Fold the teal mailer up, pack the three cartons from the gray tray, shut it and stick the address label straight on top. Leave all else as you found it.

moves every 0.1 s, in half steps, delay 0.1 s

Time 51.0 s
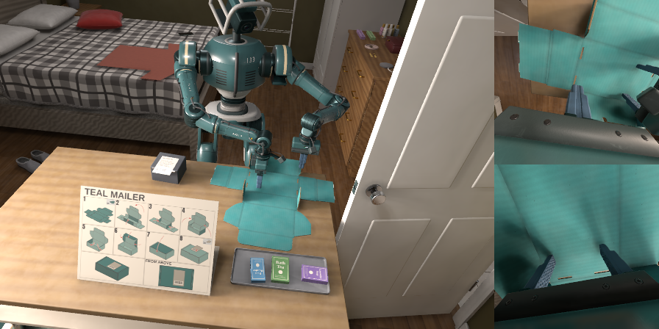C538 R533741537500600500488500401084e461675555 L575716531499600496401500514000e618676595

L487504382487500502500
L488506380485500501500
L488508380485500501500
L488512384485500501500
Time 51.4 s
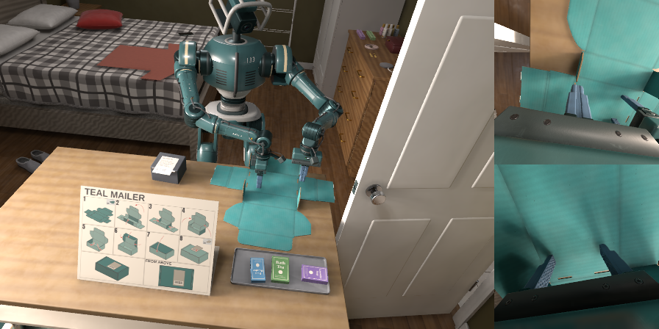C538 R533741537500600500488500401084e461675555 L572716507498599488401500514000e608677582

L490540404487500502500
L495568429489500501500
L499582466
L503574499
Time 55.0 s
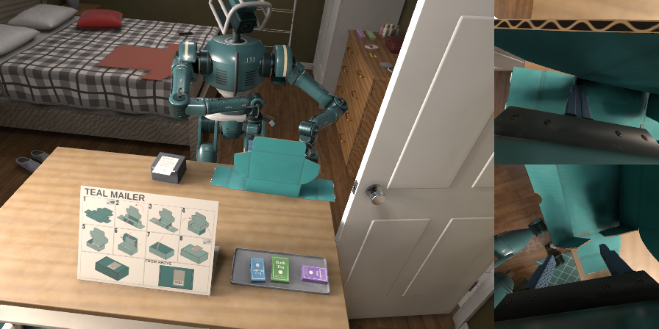C538 R521713558499600491488491401084e448662549 L572723518495593462401501514000e618680599

hold
hold
R503504497500500500500
hold
hold
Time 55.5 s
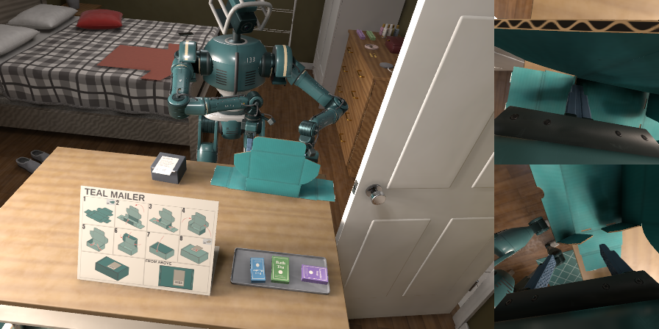C538 R520712559499600491488491401084e447662549 L572723518495593462401501514000e618680599

R501502496
hold
R502504494
R503504492
R503504492
hold
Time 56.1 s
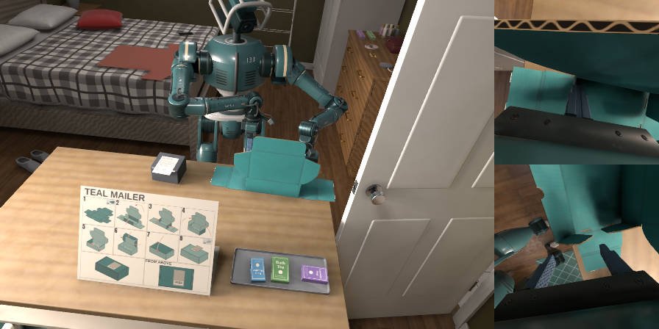C538 R520713559499600491488491401084e447662549 L572723518495593462401501514000e618680599

hold
hold
R504502487
R509504480
R508522482497500501500
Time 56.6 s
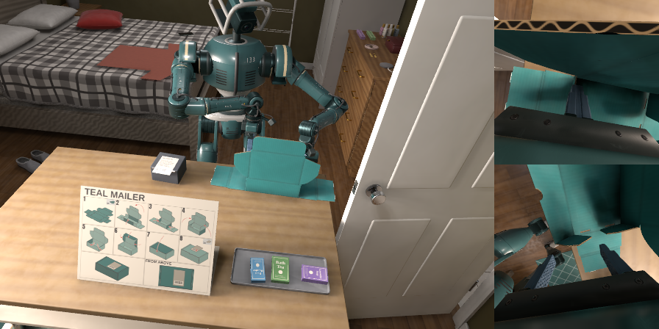C538 R521713557499600491488491401084e447662549 L572723518495593462401501514000e618680599

R503544491
R500552494496500501500
R498546487
R498526468
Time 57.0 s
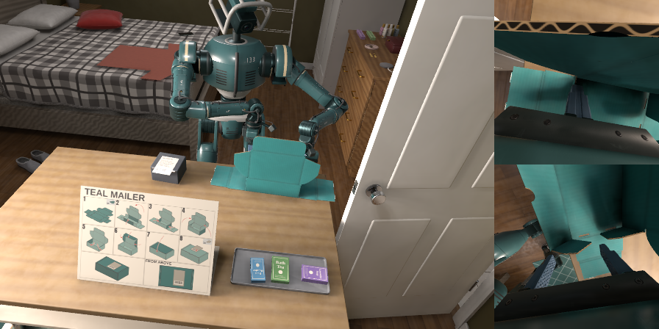C538 R521720556499599488488488401084e448665550 L572723518495593463401501514000e618680599

R496508450
R496500444
R495506441
R494518443
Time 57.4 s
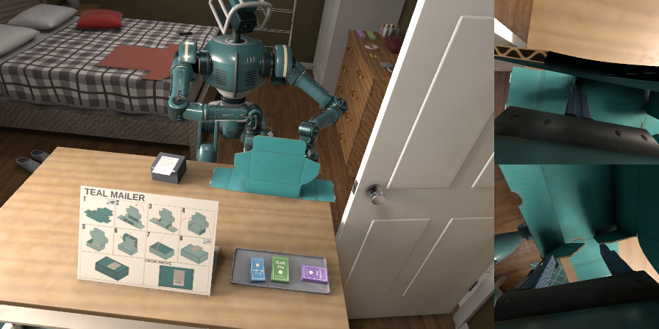C538 R520721547499599489488489401084e446665550 L572723517495592462401501514000e618681599

R495528446499502502500
R498538463508502501500
R499544483515500499500
R499544496515500501500
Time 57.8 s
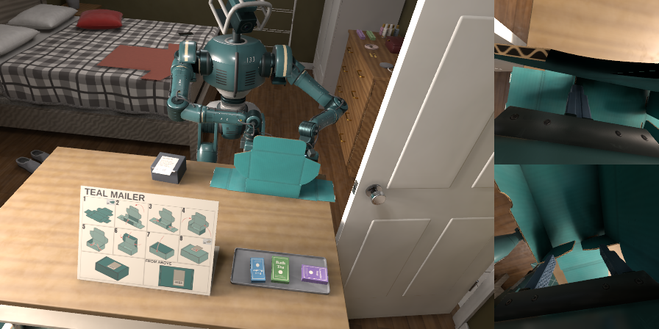C538 R520723538501600496488496401083e446666550 L572723517495592462401501514000e618681599

R500542500508500503500
R501538504501500503500
hold
hold
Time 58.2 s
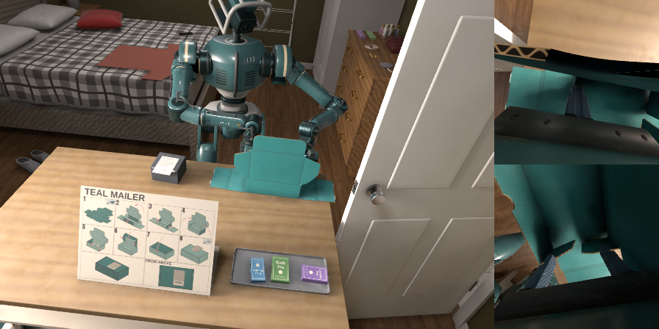C538 R521724537502600501488502401083e446667551 L572723517495592462401501514000e618681599

R496536501496498505500 L501510504
R495536496 L503490509506500500500
R493534496496496505500 L520470515515498499500
R493532496 L544456515522496497500
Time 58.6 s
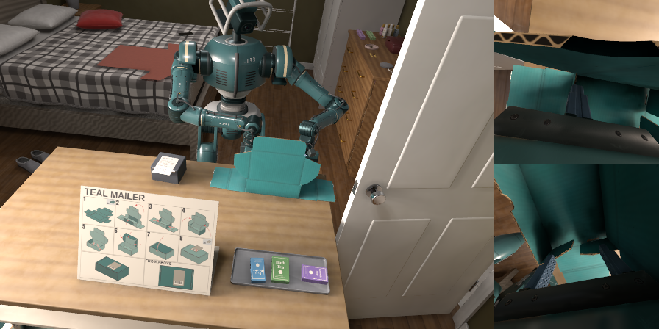C538 R521724536502600502488502401083e446667550 L573722518495593465401500514000e618680599

L565472514533496496500
L581494510539496496500
L595512511537496496500
L606522511533496496500
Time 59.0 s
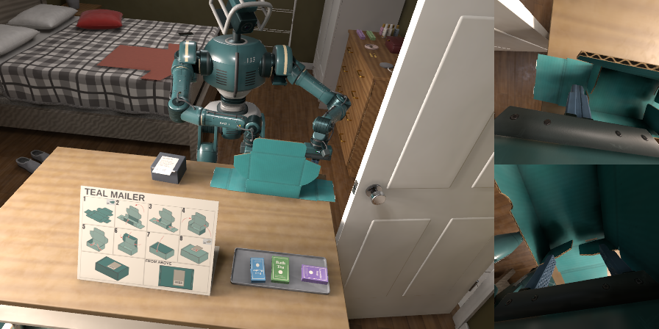C538 R521724535501600500489500401083e446667550 L587717522498599487401500511000e619675596

L613532511522498497500
L609542507
L601558507
L587568504
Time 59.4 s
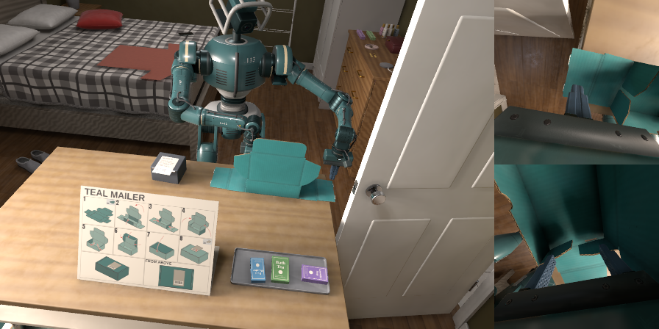C538 R521724535501600499489499401083e446666550 L610724524500600500400500510000e621673597

L552580503
L517582499e493518502
Re499506502 L496560499
L494530498
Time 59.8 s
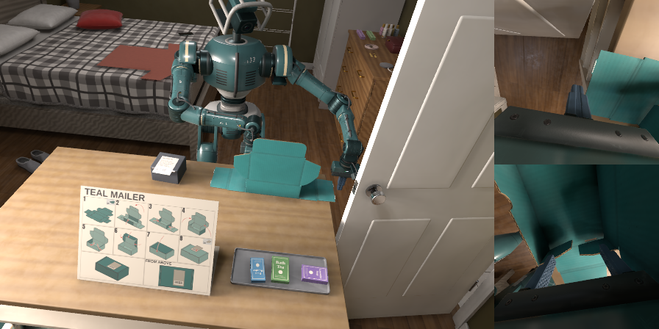C538 R521724535501600499489499401083e446666550 L619740525500600500401500510000e621676600

L494512498
L490506499
L486502497
L484502499
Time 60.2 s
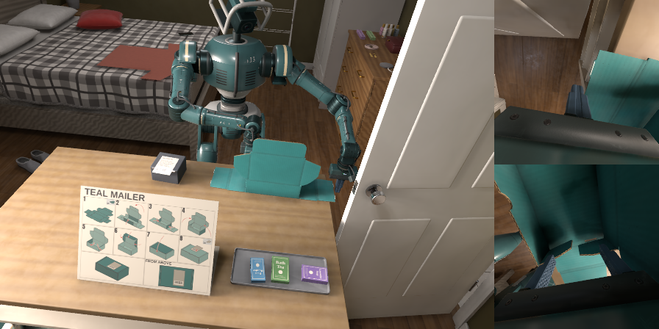C538 R521724535501600499489499401083e446665550 L617742525500600500400500510000e620677599

L485502499
L490502499
hold
hold
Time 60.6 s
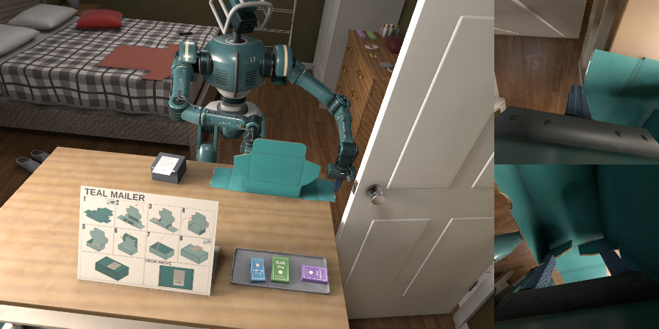C538 R521724535501600499489499401083e446665550 L616742525501600500400501510000e620677600

R495532503502498501504 L490500499
L490498499
L488494498
L486488497
L484478497501500509500
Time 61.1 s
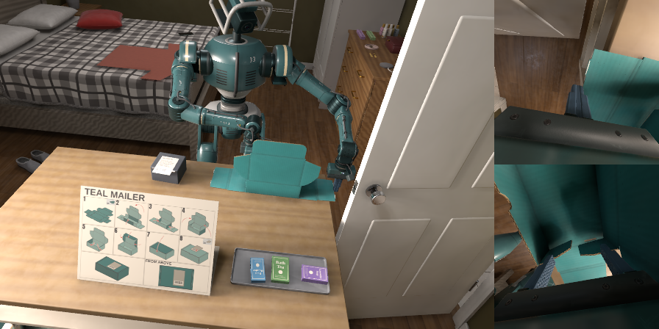C538 R520724535501600499489499401086e446665550 L615741526502600500400502509000e621677600

L478468497502500513500
L467456497502500520500
L456452500502502524500
L439464500502502520500
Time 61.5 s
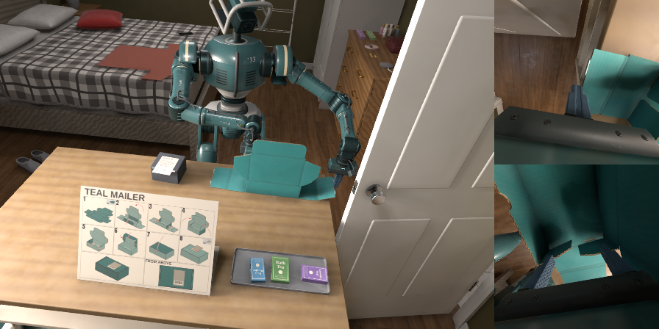C538 R520724535501600499489499401086e446665550 L613734526495600500401495509000e622675600

L425482502502500511500
L430504502502500507500
L458506499
L481508500
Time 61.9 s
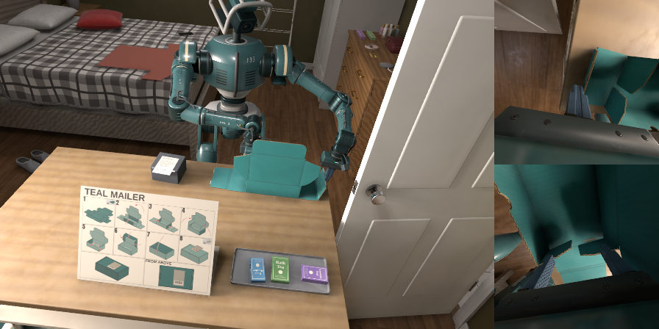C538 R520724535501600499489499401086e446665550 L601728527487599501401487509000e621675600

hold
hold
L499504497
L499502497500500500540
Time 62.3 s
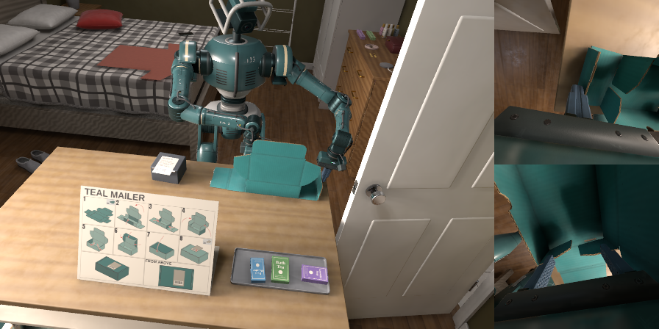C538 R520724535501600499489499401086e446665550 L599729527486599501401486509000e621675600

L503502497500500500540
L503498497501500503540
L490484499502500507540
L470468501502500511536
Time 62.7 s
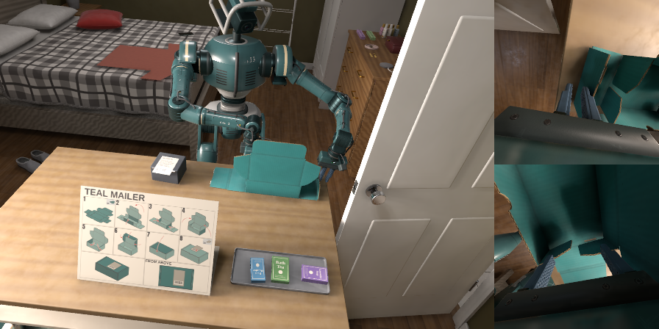C538 R520724535501600499489499401086e446665550 L599728527485599501402485509022e621675600

L453466501502500513500
L441474501502500513500
L430486502502500513500
L425498502502500513500
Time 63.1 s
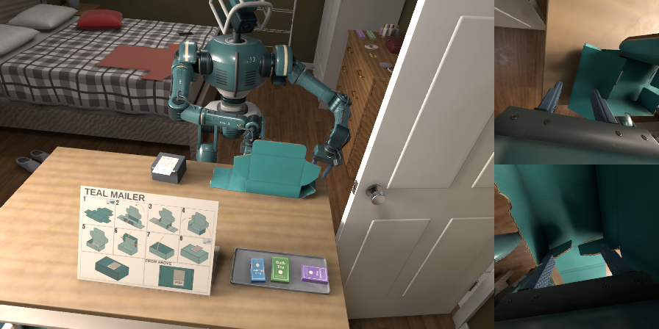C538 R520724535501600499489499401086e446665550 L589722528477597502403477509054e621675599

L429510504501500511500
L438518502499500504500
L448526499494498494500
L458530494484496484500
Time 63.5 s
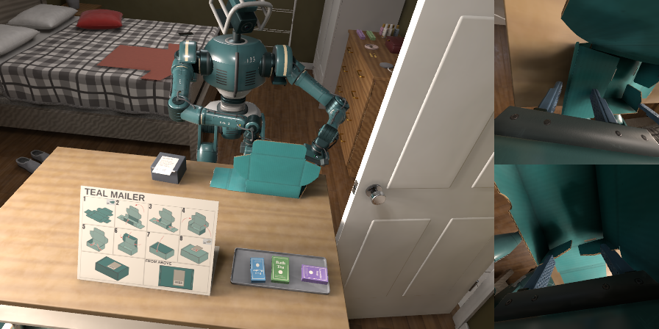C538 R520724535501600499489499401086e446665550 L574724529473596501404473510054e618679597

L472528490477494480500
L487526487474496478500
L497522484472496478500
L499520485474498478500
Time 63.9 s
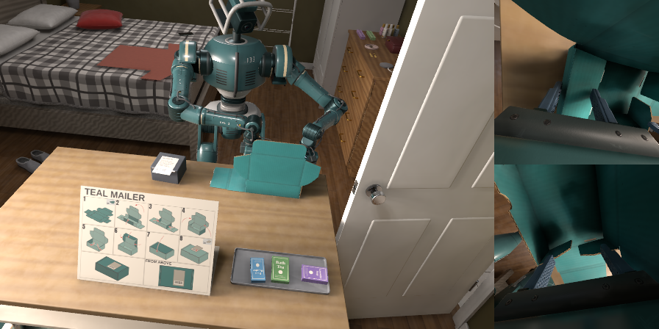C538 R520724535501600499489499401086e446665550 L570728527486598485401488510054e618681598

L500514487480498483500e503502505
L499510491487500489500e502498501
L500506494493500496500
hold
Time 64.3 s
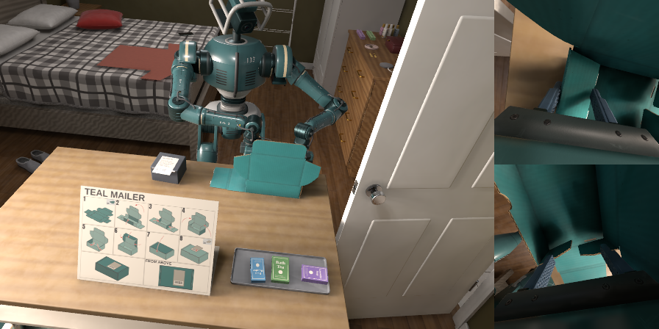C538 R520724535501600499489499401086e446665550 L569730526497596471400500510054e618682600

hold
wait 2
L501504496
L502506494
L502508494
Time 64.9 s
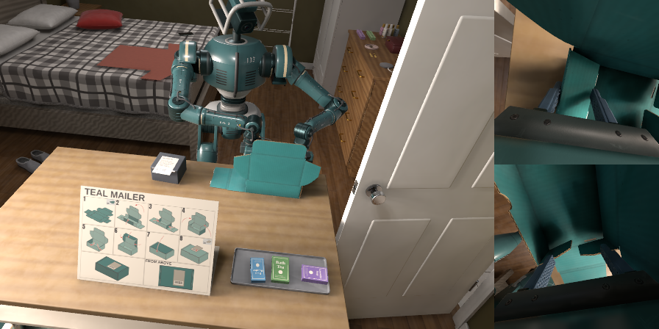C538 R520724535501600499489499401086e446665550 L569730526497596471400500510054e618682600

hold
hold
hold
L512512489487500500490
L523522480474500502490
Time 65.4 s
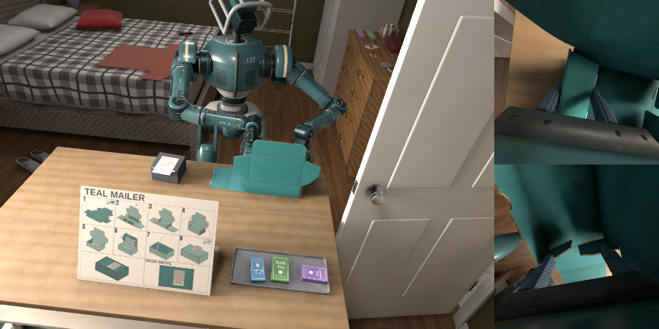C538 R520724535501600499489499401086e446665550 L570731525497596471400499510054e618682600

L527524482472500501460
L522520484478500501463
L515516488487498502500
L516516491
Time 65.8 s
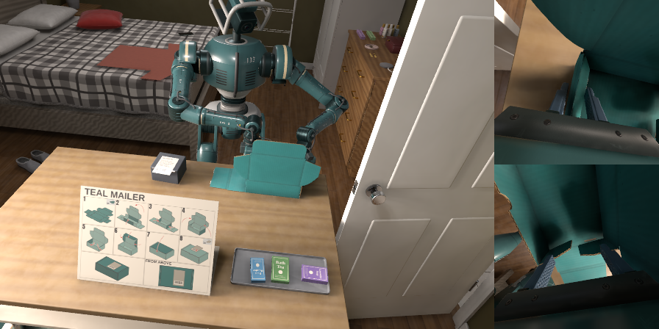C538 R520724535501600499489499401086e446665550 L573734523495589456401499511027e621682607

L513512492499498497500
hold
hold
L504510493
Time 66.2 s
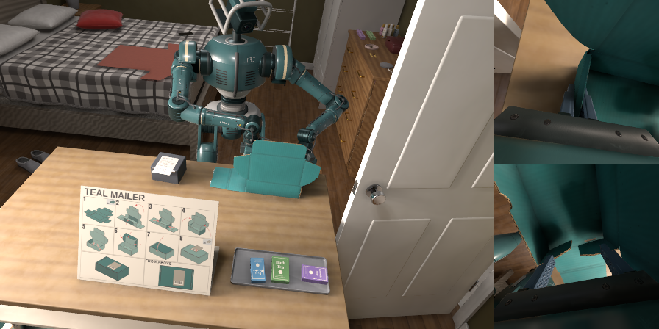C538 R520724535501600499489499401086e446665550 L574735522495588453401500510009e622682608

L503514492
L503522492
L500532494
L501538496
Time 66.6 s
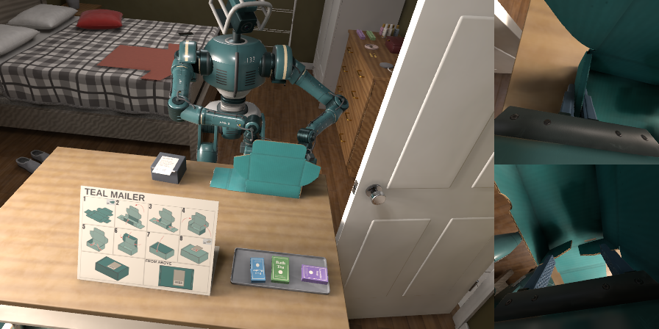C538 R520724535501600499489499401086e446665550 L574736522495588453401500510009e621682608

L501542498
L501542498
L501546498
L501548498
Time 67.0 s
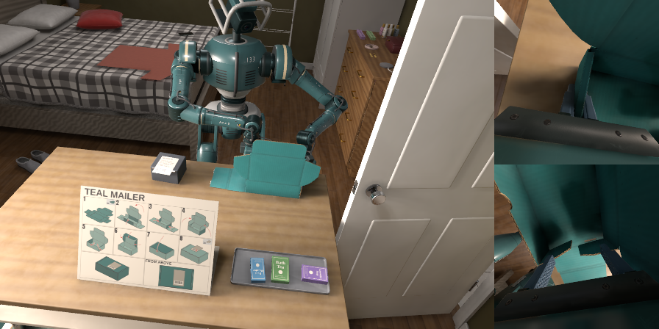C538 R520724535502600498489499401086e446666550 L574738522496588452401501510009e621683608

L501548498
L501544498
hold
hold
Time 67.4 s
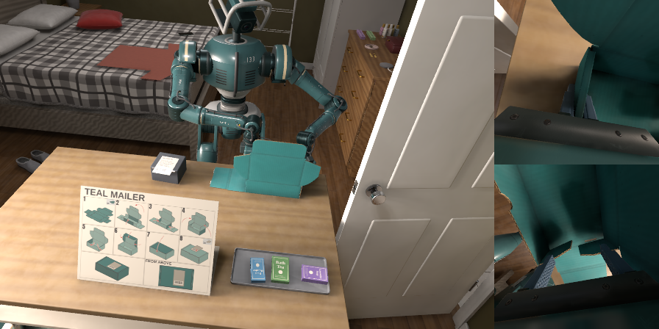C538 R520724535502600499489499401086e446666550 L574739522496588453401501510009e620684608

R497516503503498505460 L501540498
R495498503503502505460 L501538498
R491472503501514503460 L501534496
R485448501500532500460 L501532496
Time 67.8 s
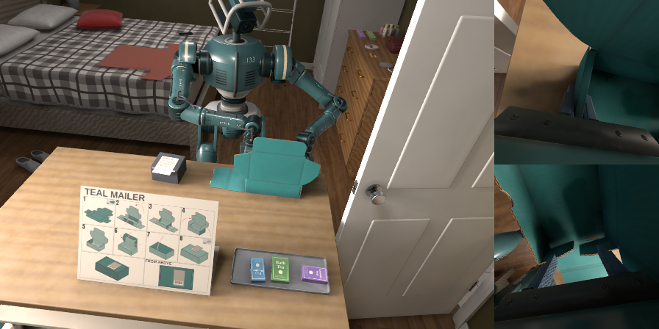C538 R520724536500600500489500401071e446666550 L574739522496588454401501510009e621684608

R473460504500554500460
R465486505500570500460
R458502507502578501460e454506504
R456502504502580501465
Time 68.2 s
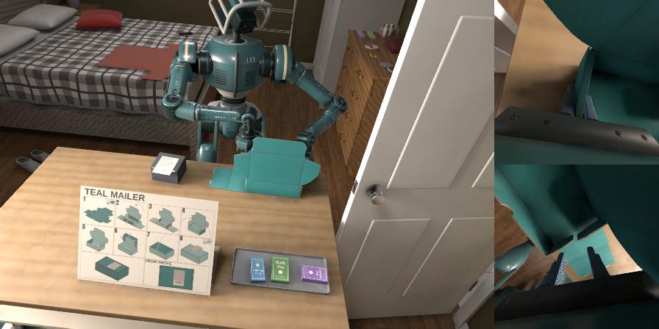C538 R514716537500600499455499411035e440664550 L574739522496589454401500510009e621684608

R456502504502580501500
R458504507500578500500
R458504507500578500500
R456504506502578501500
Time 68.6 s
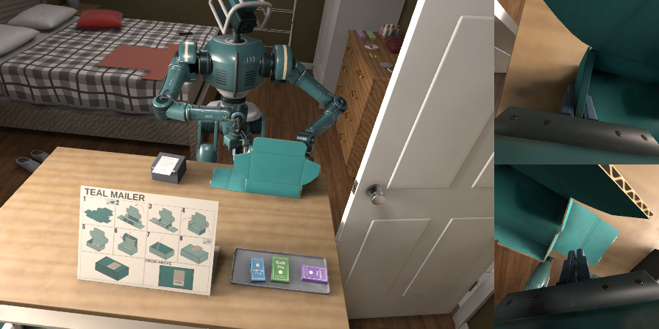C538 R504716539500600499411500455000e428667552 L574739522496589454401500510009e621684608

R443514506502576501500e444512517
R430524506502568501500e431512523
R420540507500544500500
R415554507500522500500
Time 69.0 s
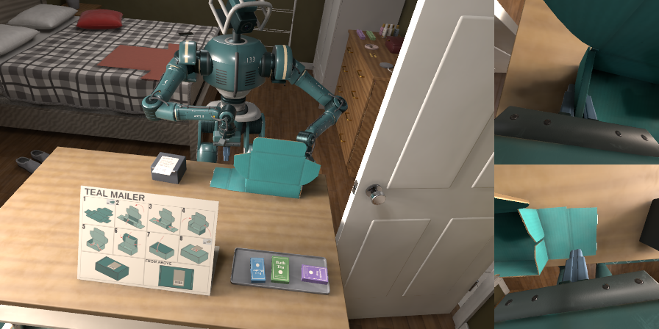C538 R491719541500600499400500505000e415670557 L574739522496589454401500510009e621684608

R424570506
R442582504
R470582501
R495572496
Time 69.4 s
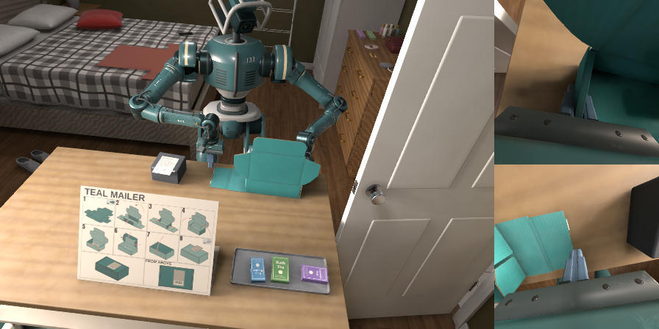C538 R476734543500600499401501510000e404675564 L574739522496589454401500510009e621684608

R506548496
R508526496
R508510496
R509504497
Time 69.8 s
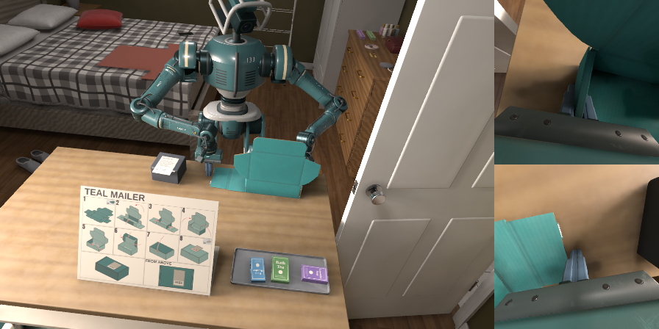C538 R476742543500600499400500510000e405678565 L574739522496589454401500510009e621684608

R516504495
R521504494
R520504496
R516504497
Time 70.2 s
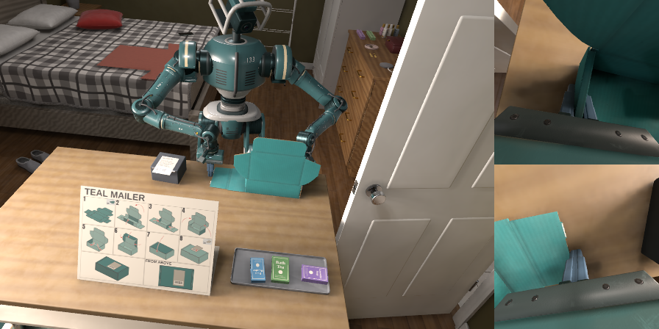C538 R478742542500600499400500510000e407679564 L574739522496589454401500510009e621684608

hold
R514506496501500498500
hold
hold
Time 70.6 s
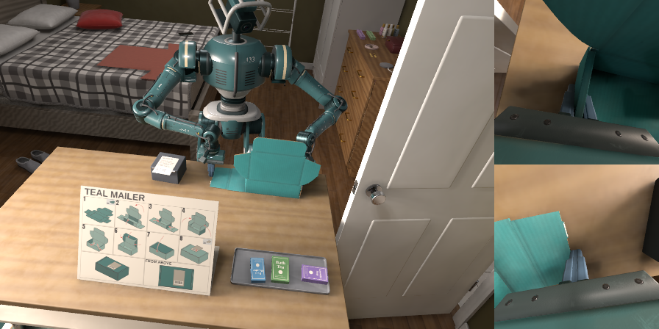C538 R479742542499600499401499510000e408679564 L574739522496589454401501510009e621684608

R514504496
R514500496
R516496497
R518488498e502490494
R520474496501500492500
R525462496499500485500
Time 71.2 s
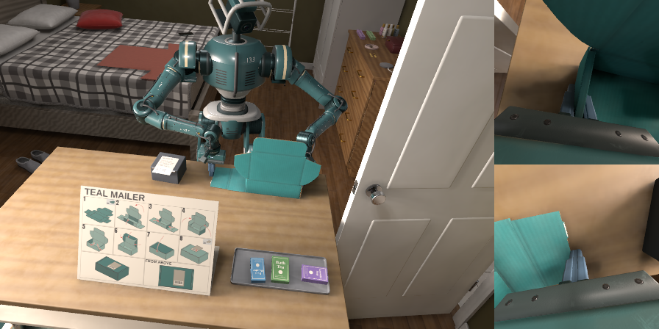C538 R479741542498600500401498510000e409678563 L575739522496589454401501510009e621684608

R535452495497498478500
R546450494498498474500
R566462493498498480500
R579482491
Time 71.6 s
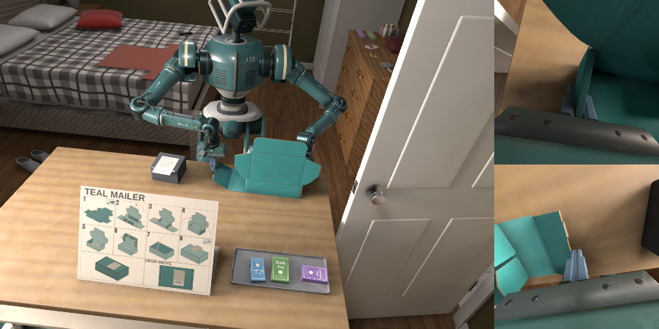C538 R483732542509600499401509510000e406675563 L575739522496589454401501510009e621683608

R574502493
R542508493501500496500
R518506496
hold
